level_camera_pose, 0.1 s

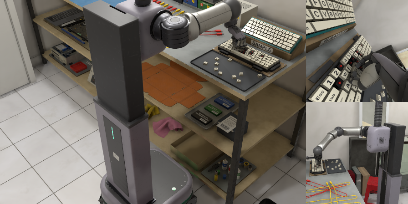R 385 947 1591, 0 100 0, 60 0 -80, 6, tips 14 26 90, 15 50 91, 5 38 53, -8 36 47. Base. Camera 976, -3 62 78, 100 4 0
R596737648500600500560500420006t500500500i500500500m500500500r500500500 B500500500

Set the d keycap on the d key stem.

R596737648500600500560500420008t500498500i500502500
